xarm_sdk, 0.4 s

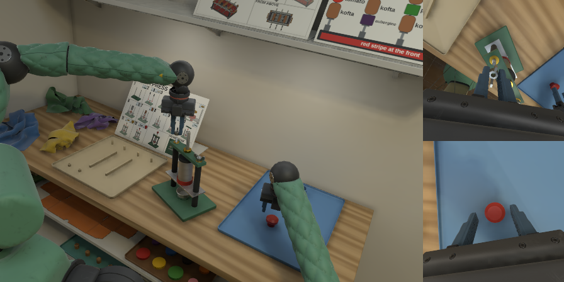R 577 -626 69, 34 -4 -94, -13 -99 0, 60. L 678 -246 265, 0 0 -100, 9 -100 0, 16. Base. Camera -399 -463 843, 87 7 -48, 14 -98 11
right.set_servo_cartesian([576.7, -626.3, 69.5, -179.8, -20.2, -7.8])
right.set_gripper_position(463)
left.set_servo_cartesian([678.0, -245.6, 264.6, -179.9, 0.1, 5.4])
left.set_gripper_position(123)
base.move(0.0, 0.0, 0.0)

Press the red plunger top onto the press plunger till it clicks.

right.set_servo_cartesian([576.9, -627.0, 44.4, -179.8, -20.2, -7.8])
left.set_servo_cartesian([686.8, -245.3, 252.0, -179.9, 0.1, 4.9])
left.set_gripper_position(68)
